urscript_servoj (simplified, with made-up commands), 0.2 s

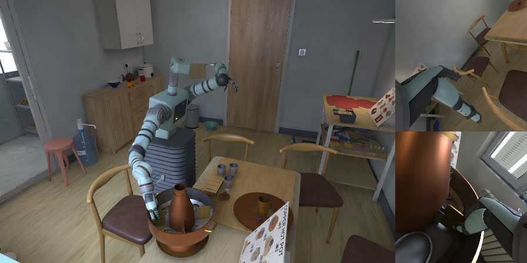R joints 11 65 38 58 69 -78 41, 391 -785 887, 16 10 -98, 53 -85 0, 0, tips 14 32 105, 18 42 105, 4 43 104. L joints 125 16 88 123 35 145 9, 350 445 1128, 0 0 -100, -100 9 0, 81, tips 13 10 103, 18 -89 104, 3 -90 105. Torso joints 205. Base. Camera 876 -1447 1658, -36 83 -42, 92 39 -1
right: servoj([0.1992, 1.1401, 0.6571, 1.0121, 1.2032, -1.3691, 0.7104])
right: rq_move(255)
right: set_thumb([0.014, 0.032, 0.105])
right: set_index([0.018, 0.042, 0.105])
right: set_middle([0.004, 0.043, 0.104])
left: servoj([2.1851, 0.2816, 1.5362, 2.1414, 0.6188, 2.5231, 0.1531])
left: rq_move(0)
left: set_thumb([0.013, 0.010, 0.103])
left: set_index([0.018, -0.089, 0.104])
left: set_middle([0.003, -0.090, 0.105])
set_torso([0.205])
set_base([0.000, 0.000, 0.0000])

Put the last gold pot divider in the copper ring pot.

right: servoj([0.2015, 1.1326, 0.6520, 1.0064, 1.1951, -1.3550, 0.7027])
right: set_thumb([0.013, 0.046, 0.099])
right: set_index([0.017, 0.037, 0.103])
right: set_middle([0.004, 0.039, 0.102])
